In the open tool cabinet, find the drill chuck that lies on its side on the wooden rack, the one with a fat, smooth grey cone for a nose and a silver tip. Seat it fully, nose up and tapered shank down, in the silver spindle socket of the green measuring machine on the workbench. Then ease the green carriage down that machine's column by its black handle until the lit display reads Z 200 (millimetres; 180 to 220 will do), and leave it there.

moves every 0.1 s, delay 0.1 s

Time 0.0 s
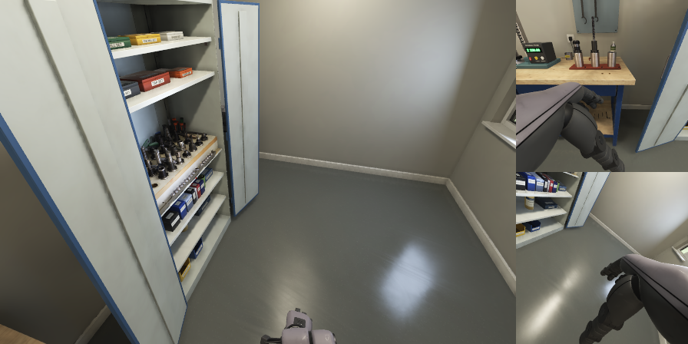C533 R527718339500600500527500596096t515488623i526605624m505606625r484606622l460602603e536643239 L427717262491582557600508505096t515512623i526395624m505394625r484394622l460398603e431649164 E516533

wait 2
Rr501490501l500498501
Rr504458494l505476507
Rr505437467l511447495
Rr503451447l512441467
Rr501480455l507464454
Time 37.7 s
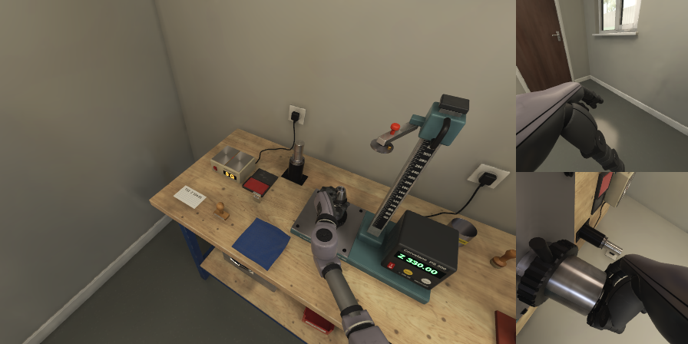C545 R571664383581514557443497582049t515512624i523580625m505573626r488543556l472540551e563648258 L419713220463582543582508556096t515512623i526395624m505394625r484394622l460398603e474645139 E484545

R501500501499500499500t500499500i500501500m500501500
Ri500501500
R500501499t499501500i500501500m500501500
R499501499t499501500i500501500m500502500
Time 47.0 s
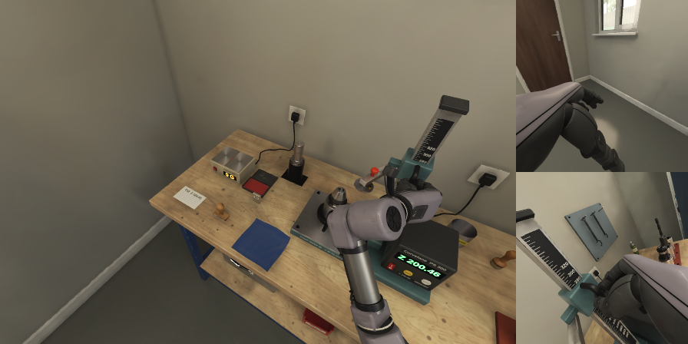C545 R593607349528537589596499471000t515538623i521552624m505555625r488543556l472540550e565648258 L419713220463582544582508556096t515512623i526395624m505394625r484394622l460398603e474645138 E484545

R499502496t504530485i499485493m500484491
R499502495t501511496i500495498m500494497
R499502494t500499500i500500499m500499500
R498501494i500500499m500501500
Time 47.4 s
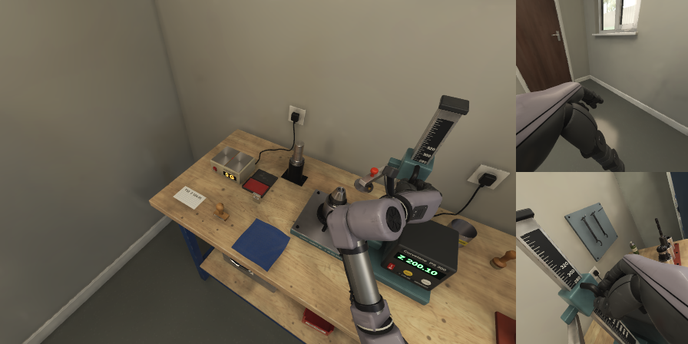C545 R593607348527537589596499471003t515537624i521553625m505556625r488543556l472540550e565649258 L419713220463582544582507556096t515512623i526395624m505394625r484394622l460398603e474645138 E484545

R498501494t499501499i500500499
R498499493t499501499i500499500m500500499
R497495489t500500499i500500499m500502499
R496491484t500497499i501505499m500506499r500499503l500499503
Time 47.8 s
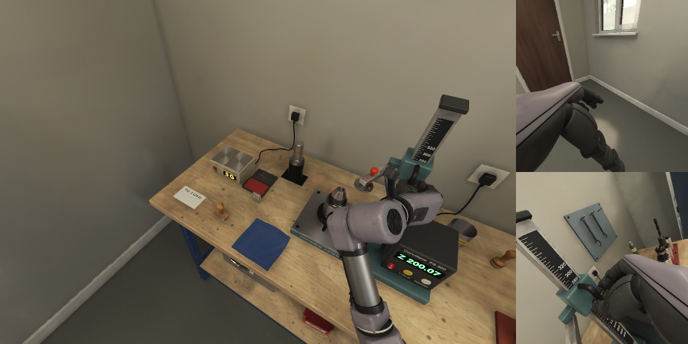C545 R592606346527538588596500471009t515533624i521557626m505558625r488543556l472540550e564649257 L419712220463582544582508556096t515512623i526395624m505394625r484394622l460398603e474645138 E484545

R494486477t500492500i501511499m500509500r500499505l500499504
R492481471t500489501i501513501m500511501r500499505l500499504
R492479468t500488501i501512501m500511501r500499505l500499505
R492480469t500489501i501511501m500511500r500499505l500499504
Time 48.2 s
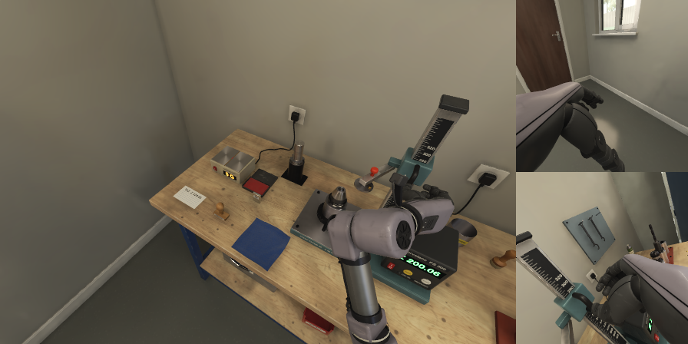C545 R589600335527538589596500471029t515525624i522568625m505569625r488542561l473539555e558650256 L419712220463582543582508556096t515512623i526395624m505394625r484394622l460398603e474645138 E484545

R493483475t500489500i501511500m500511499r500499504l500499504
R495488483t500491500i501509500m500509500
R498494491
hold
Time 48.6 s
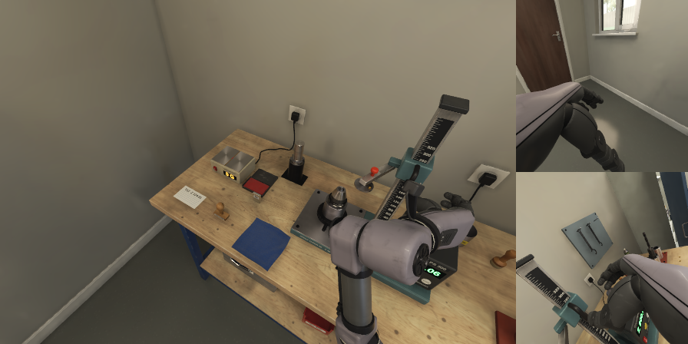C545 R587593325527538589596500471054t515512624i524581625m505582625r489540566l473538559e551649256 L419712220462582543582508556096t515512623i526395624m505394625r484394622l460398603e474645138 E484545

hold
hold
hold
hold
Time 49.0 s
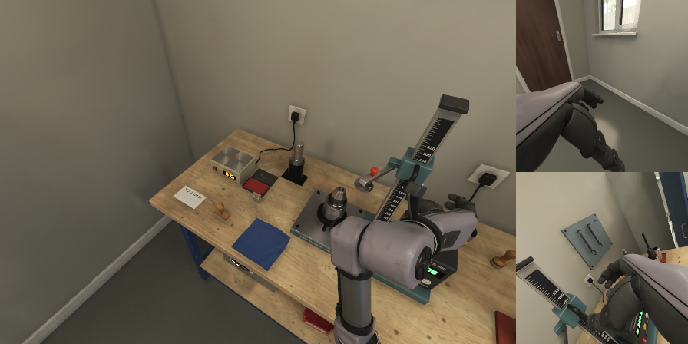C545 R587593325527538588596500471057t515511624i524582625m505583625r489540566l473538560e551649256 L419712220463582544582508556096t515512623i526395624m505394625r484394622l460398603e474645138 E484545

hold
hold
hold
hold
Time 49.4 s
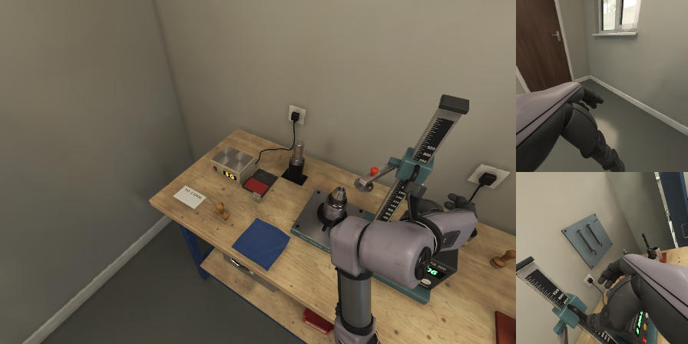C545 R587593325527538588596500471057t515511624i524582625m505583625r489540566l473538560e551649256 L419713220463582544582508556096t515512623i526395624m505394625r484394622l460398603e474645138 E484545

hold
hold
hold
hold
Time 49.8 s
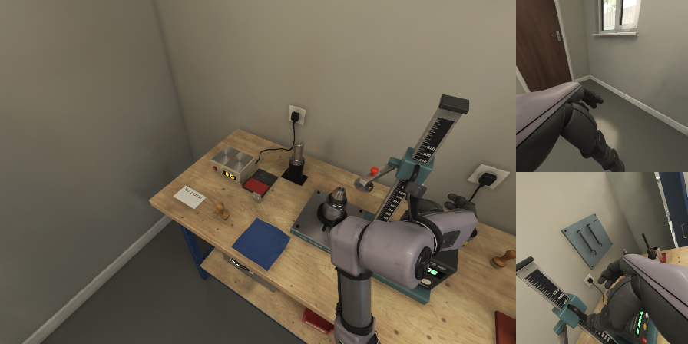C545 R587593325527538588596500471057t515511624i524582625m505583625r489540566l473538560e551649256 L419713220463582544582508556096t515512623i526395624m505394625r484394622l460398603e474645138 E484545

hold
hold
hold
hold
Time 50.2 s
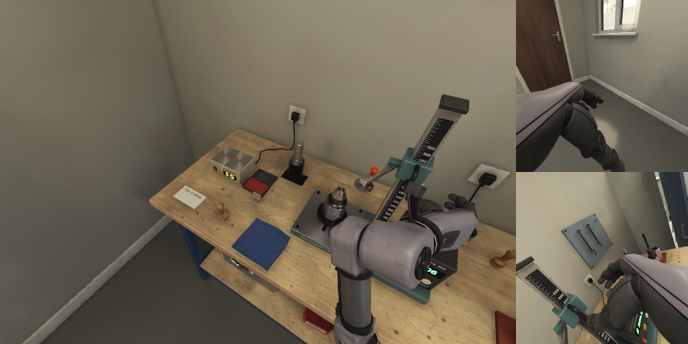C545 R587593325527538588596500471057t515511624i524582625m505583625r489540566l473538560e551649256 L419713220463582544582508556096t515512623i526395624m505394625r484394622l460398603e474645138 E484545

done
